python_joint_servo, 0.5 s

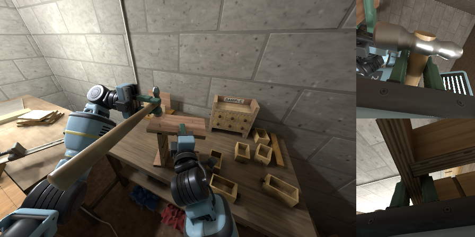R joints 41 -7 -38 123 -46 -60 -56, 548 -47 1040, 100 -1 1, 1 5 -100, 18. L joints 84 8 -16 75 117 -94 -137, 527 35 1154, -39 -92 1, 7 -2 100, 24. Torso joints 406. Base. Head -4 35. Camera 202 -7 1330, 82 -6 -57, -7 -100 0
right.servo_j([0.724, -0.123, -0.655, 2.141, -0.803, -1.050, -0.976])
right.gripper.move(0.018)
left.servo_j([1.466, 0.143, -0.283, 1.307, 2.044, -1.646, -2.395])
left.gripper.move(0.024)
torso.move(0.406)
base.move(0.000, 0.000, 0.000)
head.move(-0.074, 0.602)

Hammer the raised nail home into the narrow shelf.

right.servo_j([0.722, -0.122, -0.656, 2.139, -0.808, -1.044, -0.969])
right.gripper.move(0.000)
left.servo_j([1.519, 0.132, -0.268, 1.321, 2.046, -1.636, -2.318])
left.gripper.move(0.000)
head.move(-0.071, 0.602)
